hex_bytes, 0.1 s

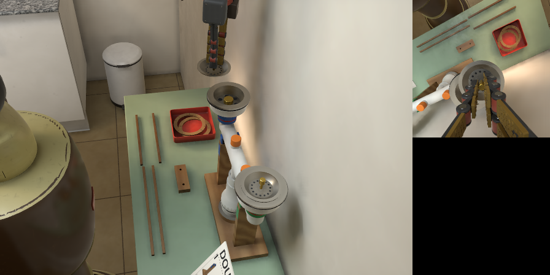R 35 603 878, -1 100 0, 22 0 97, 9. Camera 1011, 2 71 70, 100 -2 0

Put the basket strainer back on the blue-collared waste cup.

76D79C86B80F7F17AEFFF
